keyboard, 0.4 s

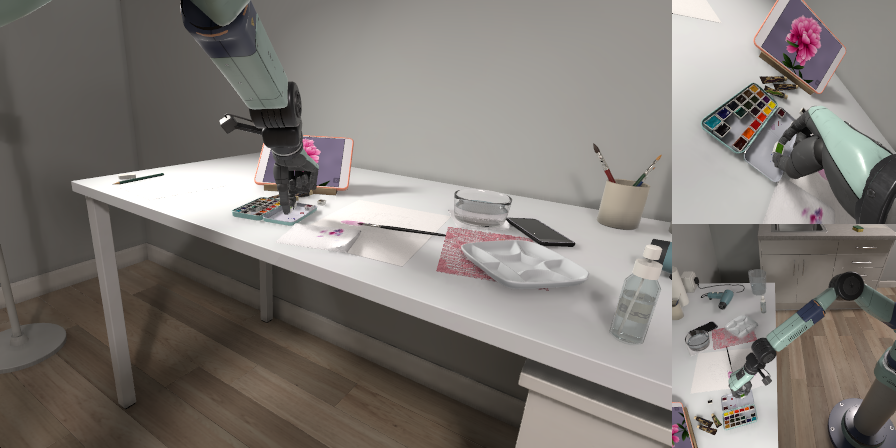R -87 249 830, 0 100 0, 22 0 97, 6, tips 15 31 124, 16 61 125, 7 44 68, -10 40 60, -21 39 55. Camera 1019, 1 33 95, 100 -4 0

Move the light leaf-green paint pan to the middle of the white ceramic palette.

> d3 r14 s1 x6 middle 0 0 -3 ring 0 0 -3 little -1 1 -2
